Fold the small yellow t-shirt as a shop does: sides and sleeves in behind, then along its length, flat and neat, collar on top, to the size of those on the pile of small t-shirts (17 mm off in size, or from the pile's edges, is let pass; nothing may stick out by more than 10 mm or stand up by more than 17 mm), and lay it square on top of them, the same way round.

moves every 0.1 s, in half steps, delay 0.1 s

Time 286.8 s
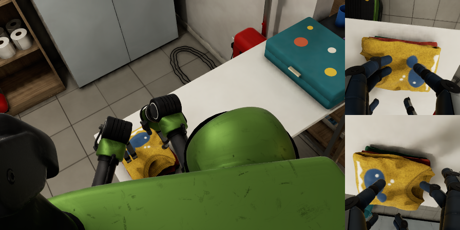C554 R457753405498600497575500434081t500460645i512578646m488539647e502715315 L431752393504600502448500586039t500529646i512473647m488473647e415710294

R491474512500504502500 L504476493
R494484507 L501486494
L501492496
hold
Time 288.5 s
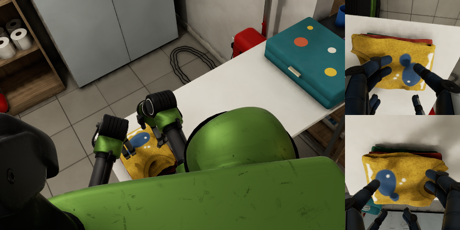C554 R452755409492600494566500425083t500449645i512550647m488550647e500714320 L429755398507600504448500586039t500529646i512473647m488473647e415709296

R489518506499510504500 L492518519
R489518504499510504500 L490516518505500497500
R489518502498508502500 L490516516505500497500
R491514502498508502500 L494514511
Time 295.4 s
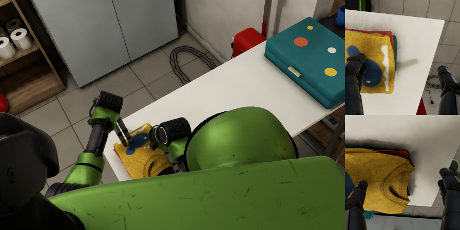C554 R464761388496600497569500427126t500425646i512574647m488574647e509717298 L419761423502600501448501586126t500575646i512426647m488426647e415692322

R498528498 L498526498
R498524498 L500522498
R498518498 L500518498
R500514498 L498514498
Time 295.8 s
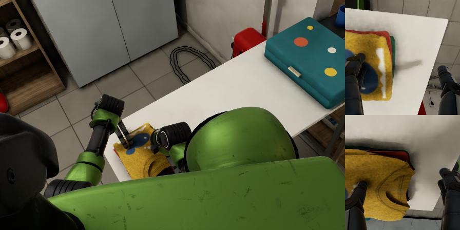C554 R464766388497600496569500427126t500425646i512574647m488574647e509717297 L418766423502600501448500586126t500575646i512426647m488426647e415691324

R500510498 L499510496
hold
hold
hold
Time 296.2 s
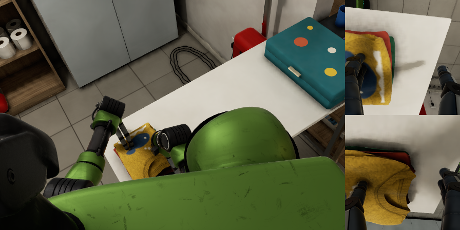C554 R464768388496600497569500427126t500425646i512574647m488574647e509717297 L418768423502600501448500586126t500575646i512426646m488426647e415690324

hold
R498496498 L498496498
R498492498 L498490498
R498484498 L498482498
R500474498 L500474498
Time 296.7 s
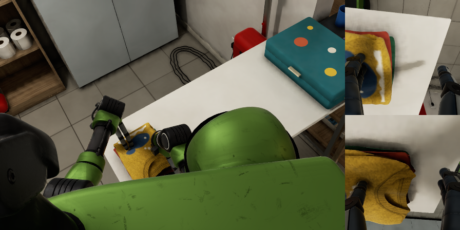C554 R464767388496600497569500427126t500425645i512574647m488574647e509717296 L418767423502600501448500586126t500575646i512426646m488426647e415690324

R500462498 L500464498
R500456498 L501458496
R498466498 L501466496
hold
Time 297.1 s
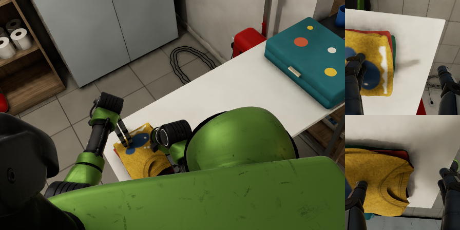C554 R464762388496600497569500427126t500425646i512574647m488574647e509717297 L418762423502600501448500586126t500575646i512426646m488426647e415692323

hold
hold
hold
hold
R500494502 L500492490
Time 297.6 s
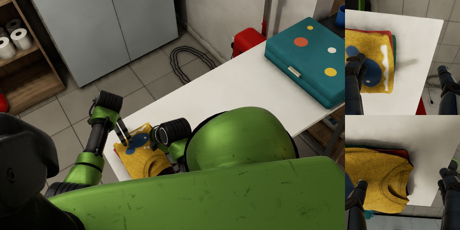C554 R464760388496600496569500427126t500425646i512574647m488574647e509717297 L418760423502600501448500586126t500575646i512426646m488426647e415692322

R501486506 L502486480
R501478513 L505478466
R502470519 L508472455
R501464523 L510464445
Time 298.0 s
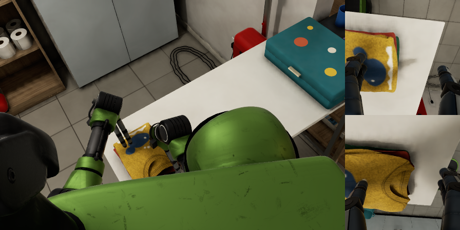C554 R464758389496600496569500427126t500425646i512574647m488574647e509717299 L419758420502600502448500586126t500575646i512426646m488426647e414695319

R500458527502500498500 L511460439
R500458527 L512458435
R502456529 L512456435
R502456527 L514456434
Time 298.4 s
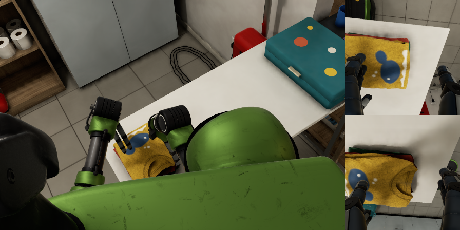C554 R464751394497600497569500427126t500425646i512574647m488574647e507717303 L421751410502600502448500586126t500575646i512426646m488426647e414702310

R502456529 L514458435
R502456527 L512458435
R502456529 L512458435
R502456527 L512458433
